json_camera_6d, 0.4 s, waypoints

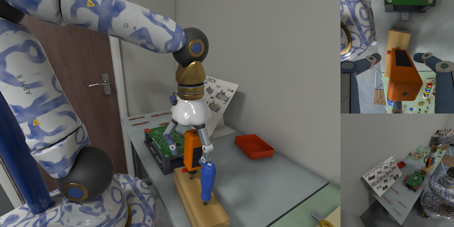R 58 97 429, 7 91 40, 100 -4 -8, 73, tips 0 -44 147, 39 22 147, -38 23 146. Base. Camera 437, 0 -92 -40
{"arm": {"position": [0.058, 0.097, 0.429], "rotation": [0.059, -0.402, 0.914, 0.996, -0.041, -0.082], "gripper": 0.073, "thumb": [0.000, -0.044, 0.147], "index": [0.039, 0.022, 0.147], "middle": [-0.038, 0.023, 0.146]}, "base": [0.000, 0.000, 0.000]}

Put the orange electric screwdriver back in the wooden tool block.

{"arm": {"position": [0.057, 0.028, 0.398], "rotation": [0.059, -0.402, 0.914, 0.996, -0.040, -0.082], "gripper": 0.073, "thumb": [0.000, -0.043, 0.146], "index": [0.039, 0.022, 0.147], "middle": [-0.038, 0.022, 0.147]}, "base": [0.000, 0.000, 0.000]}
